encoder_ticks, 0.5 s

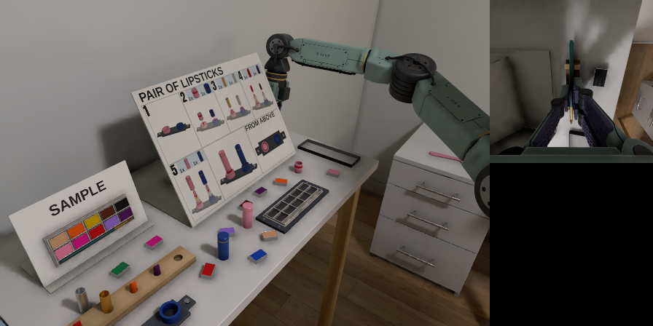R joints 41 108 -100 54 -60 90 12, 868 -112 28, 0 17 -98, 1 -98 -17, 5. Torso joints 573. Base. Camera 273 775 529, 52 -68 -51, -78 -62 2
2511,3271,908,2664,1363,3074,2182,5,573,0,0,2048

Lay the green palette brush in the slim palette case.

2603,3315,950,2788,1372,3085,2115,2,573,0,0,2048
